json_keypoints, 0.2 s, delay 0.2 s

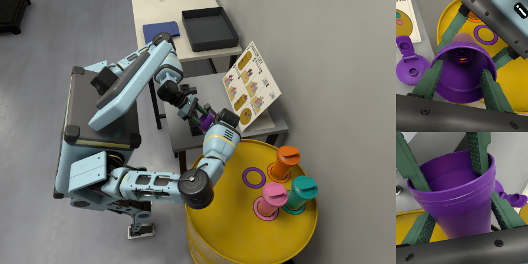R 508 -24 172, -11 54 -84, 68 66 33, 74. L 476 -3 203, 68 -40 -62, -50 -86 1, 55. Base. Camera 289 -697 1078, 13 58 -80, 98 -21 1
{"right": {"points": [522.2, -88.3, 271.8, 476.4, -54.6, 156.2, 540.4, 7.0, 186.9]}, "left": {"points": [394.3, 44.9, 277.0, 457.0, -35.5, 203.4, 494.7, 29.3, 203.0]}, "base": [0.0, 0.0, 0.000]}

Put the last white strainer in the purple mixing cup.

{"right": {"points": [522.3, -88.3, 272.1, 479.7, -51.6, 158.0, 537.0, 3.8, 185.5]}, "left": {"points": [365.3, 61.0, 313.5, 431.1, -13.1, 239.1, 461.9, 40.7, 238.6]}, "base": [-0.1, 0.0, 0.000]}
